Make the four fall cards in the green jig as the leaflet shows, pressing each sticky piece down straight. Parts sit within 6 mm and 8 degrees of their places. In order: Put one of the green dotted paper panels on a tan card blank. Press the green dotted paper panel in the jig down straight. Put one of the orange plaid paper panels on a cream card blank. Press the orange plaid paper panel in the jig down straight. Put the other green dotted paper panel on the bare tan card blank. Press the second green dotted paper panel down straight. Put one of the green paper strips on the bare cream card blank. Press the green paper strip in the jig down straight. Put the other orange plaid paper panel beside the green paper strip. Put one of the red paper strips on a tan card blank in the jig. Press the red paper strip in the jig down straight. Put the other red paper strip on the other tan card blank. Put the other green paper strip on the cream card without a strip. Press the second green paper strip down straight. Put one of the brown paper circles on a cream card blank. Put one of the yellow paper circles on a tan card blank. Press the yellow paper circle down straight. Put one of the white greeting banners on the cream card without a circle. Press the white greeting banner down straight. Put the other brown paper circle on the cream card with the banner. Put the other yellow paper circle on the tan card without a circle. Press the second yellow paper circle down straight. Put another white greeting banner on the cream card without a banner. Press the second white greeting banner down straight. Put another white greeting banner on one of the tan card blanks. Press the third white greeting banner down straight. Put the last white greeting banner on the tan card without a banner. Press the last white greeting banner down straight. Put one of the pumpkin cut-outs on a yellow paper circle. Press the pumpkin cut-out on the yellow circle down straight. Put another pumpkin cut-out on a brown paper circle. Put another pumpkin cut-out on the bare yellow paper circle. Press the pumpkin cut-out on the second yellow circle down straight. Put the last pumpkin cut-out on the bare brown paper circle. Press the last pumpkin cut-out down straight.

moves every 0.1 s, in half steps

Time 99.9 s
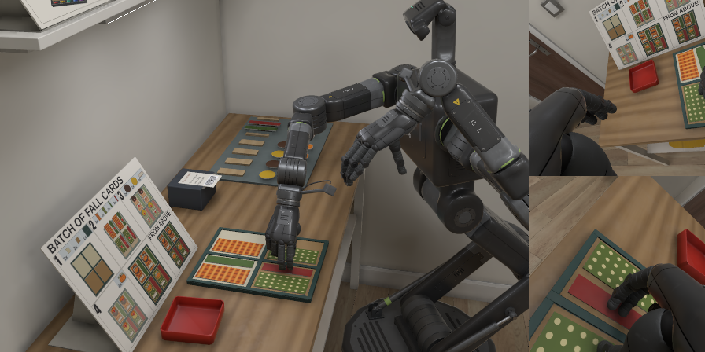C528 R506728560502600507472507404036t515521624i524572625m506572625r490540566l479539560e525669657 L547644515500600500599500516096t515512623i521394624m504394625r487393622l472396602e621650496

R496456516502506500500i500502501m500501501
R484446540500516500500
R471456569498526500500i500499500
R459466595498534502500e473466583
R454470604500540502500m500500499e479466588
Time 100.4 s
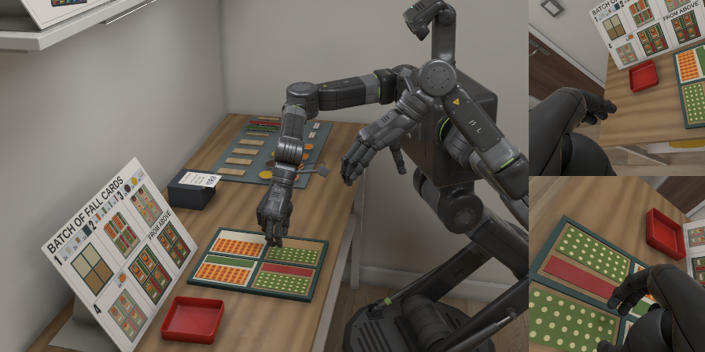C528 R499718574502600505454506412036t515521624i524572625m506573626r490540566l479539560e521663669 L547644515500600500599500516096t515512623i521394624m504394625r487393622l472396602e621650496

R451474608500542500500e485468589
R453476608500542500500
R453474608500542500500
R457476609500542500500
R457476609500542500500e504480578
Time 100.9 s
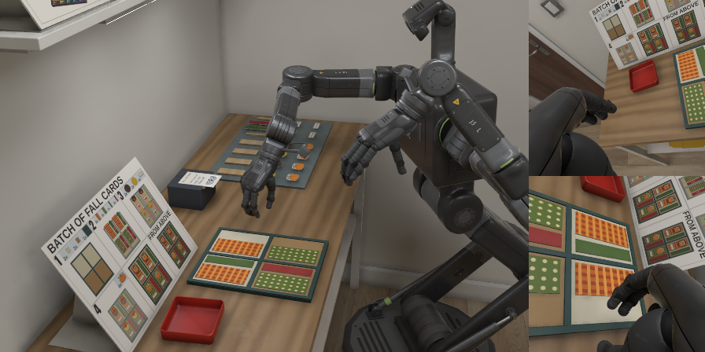C528 R489713598504600504427505431036t515521624i524572625m506573625r490540566l479539560e518657691 L547644515500600500599500516096t515512623i521394624m504394625r487393622l472396602e621651496

R461478609500542500500e509478576
R465480608500542500500e512482571
R469484609500542500500e515490573
R473486609500542500500e518490569
R475488610502542502500e520490566
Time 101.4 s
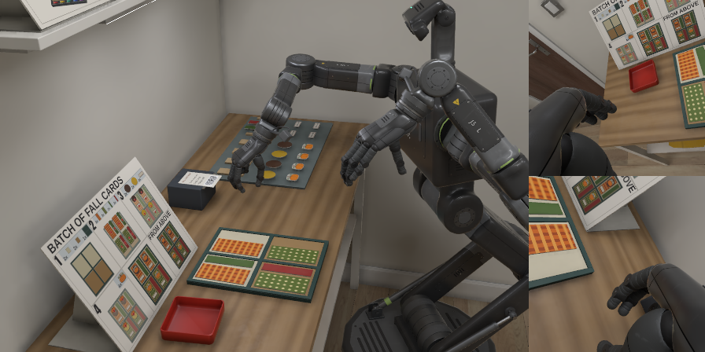C528 R479709627505600501406505465036t515521624i524572625m506573625r490540566l479539560e521653710 L547644515500600500599500516096t515512623i521394624m504394625r487393622l472396602e621651496

R477488610502542502500e523492564
R482490608500542500500e525494562
R485494611500542500500e527496561
R490496610502542500500e530496559
R493498610502542502500e530498555
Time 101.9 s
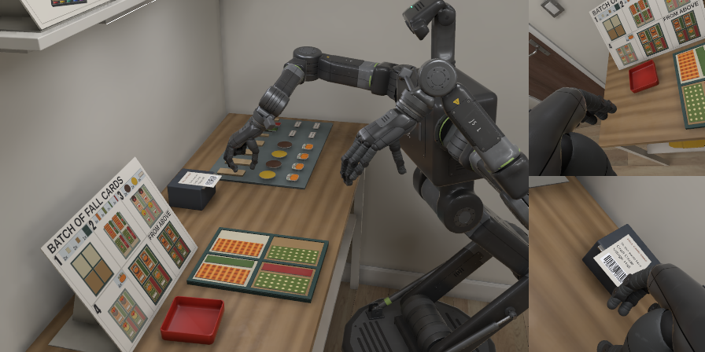C528 R475707654504600500400504501036t515521624i524572625m506573625r490540566l479539560e528652726 L547644515500600500599500516096t515512623i521394624m504394625r487393622l472396602e621650496

R495498611500542500500
R493498610500542500500
R493496610500542500500
R495498613502542502500
R495498613502542502500e534498542
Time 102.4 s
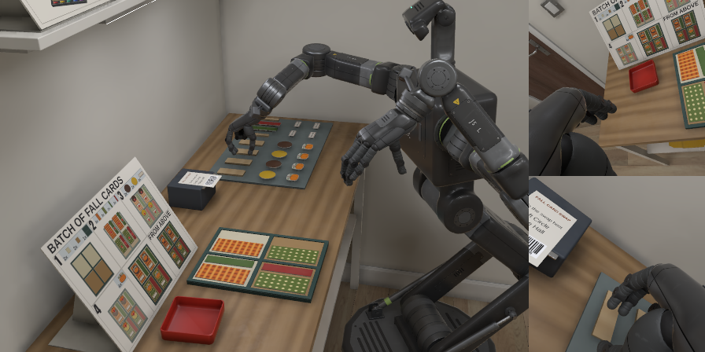C528 R473707681502600499407502536036t515521624i524572625m506573625r490540566l479539560e537653739 L547644515500600500599500516096t515512623i521394624m504394625r487393622l472396602e621651496

R495500611502542500500e533496537
R494498608502542500500e533498535
R498500609502542500500e533502533
R502500609500542500500
R503504612500542500500
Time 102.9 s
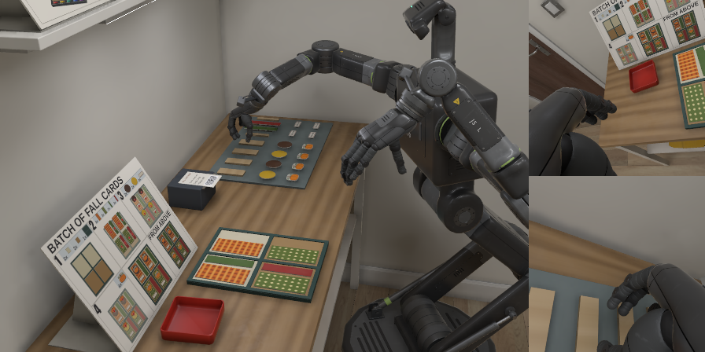C528 R472707708502600498426502567036t515521624i524572625m506573625r490540566l479539560e545653748 L547644515500600500599500516096t515512623i521394624m504394625r487393622l472396602e621650496

R506504610502542500500
R510504611502542500500
R514504611502542502500
R517506612502542502500
R522508610502542500500e529498521
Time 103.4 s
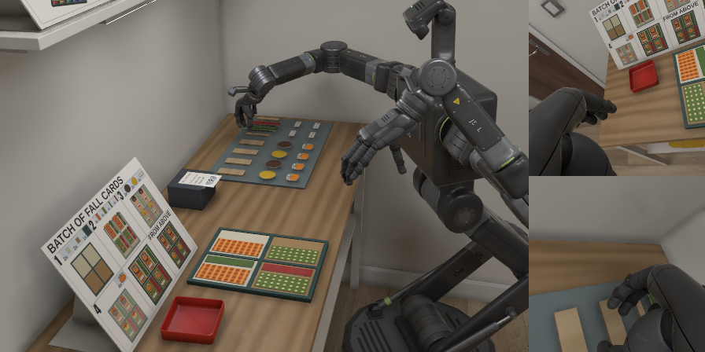C528 R475709733500600499451501587036t515521624i524572625m506573625r490540566l479539560e553656755 L547644515500600500599500516096t515512623i521394624m504394625r487393622l472396602e621650496

R524508611502544500500
R526508609502542500500
R530510610502542500500
R534512612502542500500
R536512613502542500500
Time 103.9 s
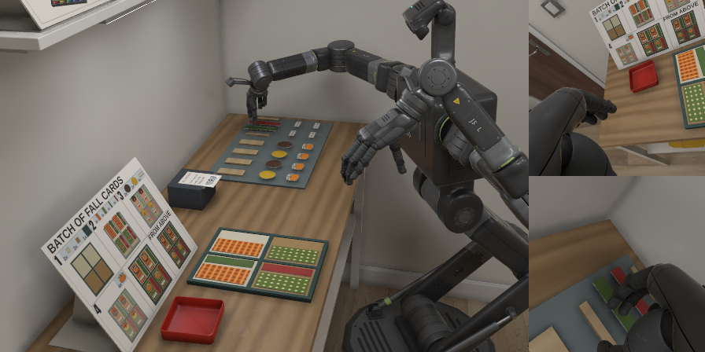C528 R482712763500600500489500599036t515521624i524572625m506573625r490540566l479539560e560656759 L547644516500600500599500516096t515512623i521394624m504394625r487393622l472396602e621651496

R536514613502542500500
R536512611502542500500
R535512606502542500500
R531510592502536500500
R524508570502528500500
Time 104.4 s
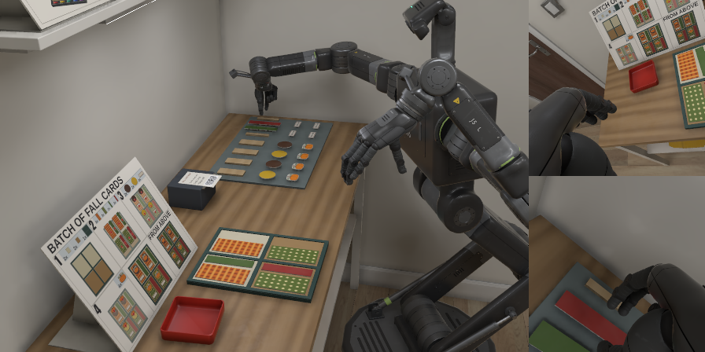C528 R490715789500600501522499597036t515521624i524572625m506573625r490540566l479539560e563658761 L547644516500600500599500516096t515512623i521394624m504394625r487393622l472396602e621651496

R514504541502516500500
hold
hold
hold
hold
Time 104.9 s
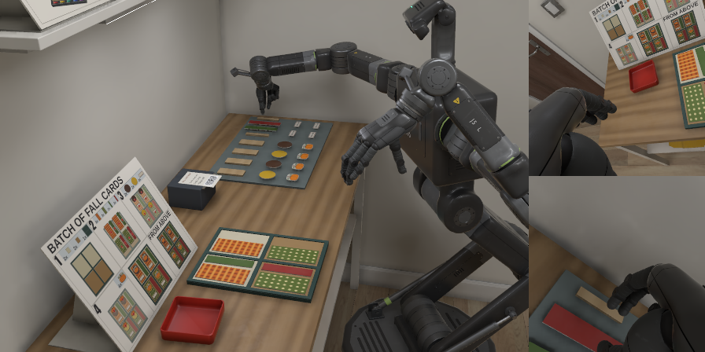C528 R491716792500600501527499596036t515521624i524572625m506573625r490540566l479539560e563659761 L547644516500600500599500516096t515512623i521394624m504394625r487393622l472396602e621651496

hold
R498498498
R499498496
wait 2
R500498500
hold
R500510500
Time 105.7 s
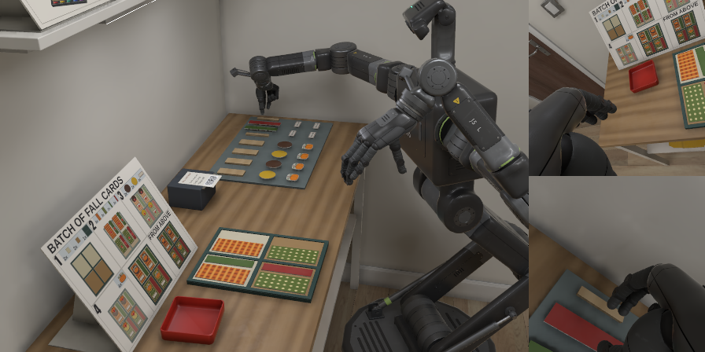C528 R491716792500600501527499596036t515521624i524572625m506573625r490540566l479539560e563659761 L547644516500600500599500516096t515512623i521394624m504394625r487393622l472396602e621650496

R500528498e496498497
R500546498
R500556498
R502556500
R500544500
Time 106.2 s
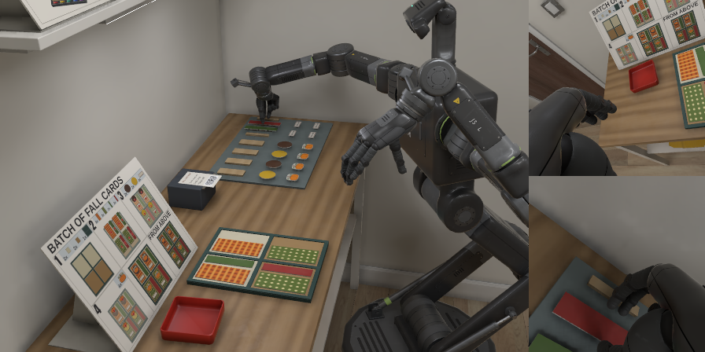C528 R491727792500600501527499596036t515521624i524572625m506573625r490540566l479539560e561660760 L547644516500600500599500516096t515512623i521394624m504394625r487393622l472396602e621650496

R500526500
hold
Rt501502500i500498500m500498500
Rt500507500i500492500m500492500
R500502500500500498500t500511500i500488500m500489500
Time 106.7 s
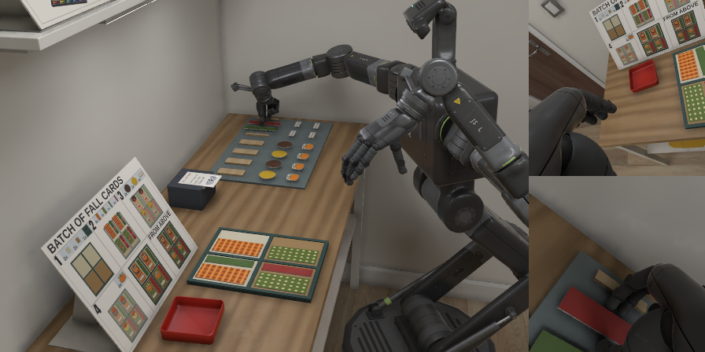C528 R491730791499600501527499596033t515522624i524570625m506570625r490540566l479539560e560661759 L547644515500600500599500516096t515512623i521394624m504394625r487393622l472396602e621650496

Ri500488500m500489500
Rt500509500i500495500m500495500
Rt501504499i499499499m500500499l500500499
Rt501509497i499497498m500498498r500500498l500501498
Rt502513496i499495498m500496498r500500497l501500497
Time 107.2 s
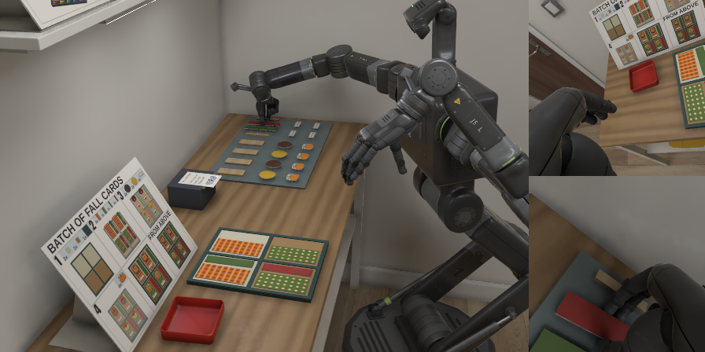C528 R491730791500600501527499596025t515524625i524563626m506565625r490541565l478539559e560661759 L547644515500600500599500516096t515512623i521394624m504394625r487393622l472396602e621650496

Rm500496498l501501497
Rt502514497i499494498m500495498r500500497
Rr500500497l501500498
Rl500500498
Rr500500497l500500498
hold
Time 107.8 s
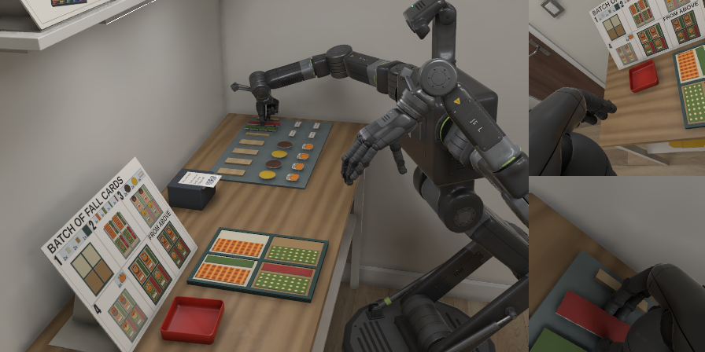C528 R491730791500600501527499596024t515525624i524563625m506564625r490540560l479540554e560661759 L547644515500600500599500516096t515512623i521394624m504394625r487393622l472396602e621650496

R502492502r500501497l500501498
R502474500
R500458488500496500500
R499454464500490500500t501513497r499501498l500501498
R498462435500484500500
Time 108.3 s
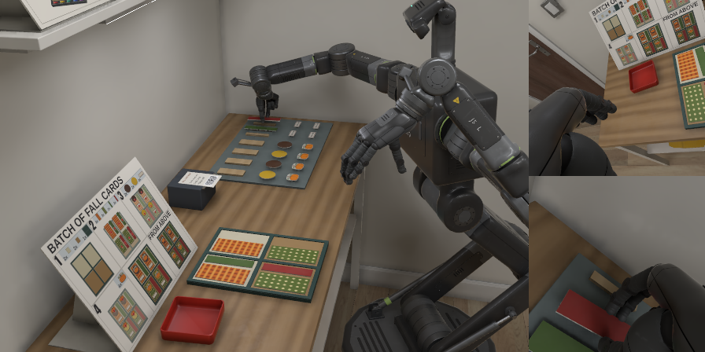C528 R491723787500600501523499597023t515525624i524563625m506564625r490542557l478541552e562660760 L547643516500600500599500516096t515512623i521394624m504394625r487393622l472396602e621650496

R496470408500478500500
R492476390500472500500
R492478381500470498500
R492480379500472500500e485490494
R492482377500472500500
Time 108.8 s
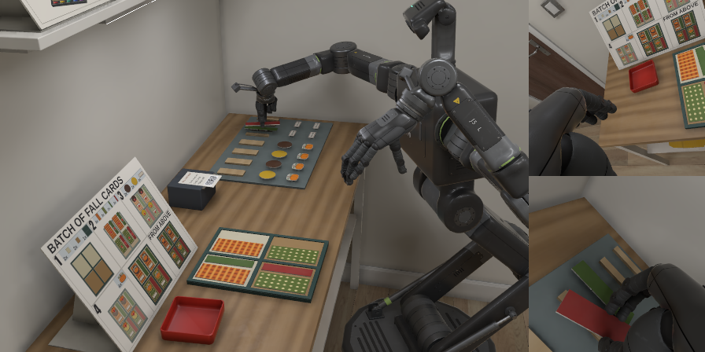C528 R489718760499600502500498600023t515525624i524563625m506564625r490542556l478542551e563658761 L547644516500600500599500516096t515512623i521394624m504394625r487393622l472396602e621650496

R490484377498474500500
R491486375498476498500
R492492377498478498500
R492496377500480500500e449492466
R492498377500482500500
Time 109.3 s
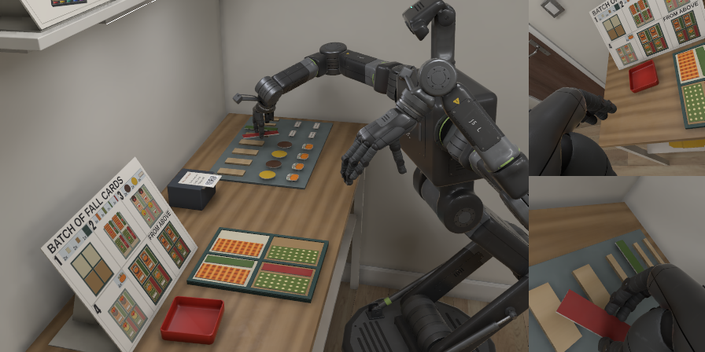C528 R487715729499600502480498598023t515525624i524563625m506564625r490542556l478542551e553657755 L547644516500600500599500516096t515512623i521394624m504394625r487393622l472396602e621651496

R491498375500484500500
R492500377498486498500
R492500377498486500500e437498438
R492500377498486500500e436492430
R492500377500486500500e437478422
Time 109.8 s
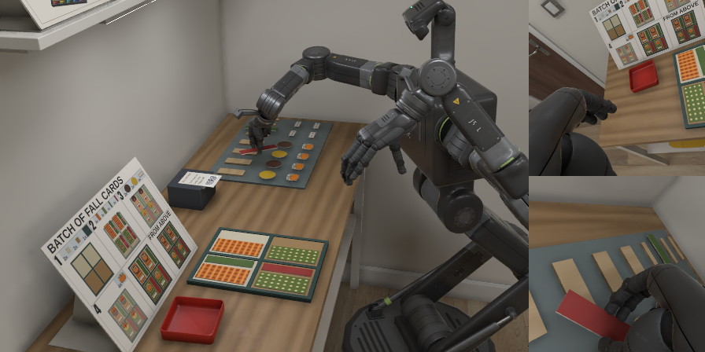C528 R485716698500600501468499595023t515525624i524563625m506564625r490542556l478542551e537656740 L547644515500600500599500516096t515512623i521394624m504394625r487393622l472396602e621651496

R492500377500488500500e437466408
R492502377500490500500e442460400
R494504378498492500500e449466395
R494504380498494500500e457484396
R492504379498494500500e462486387
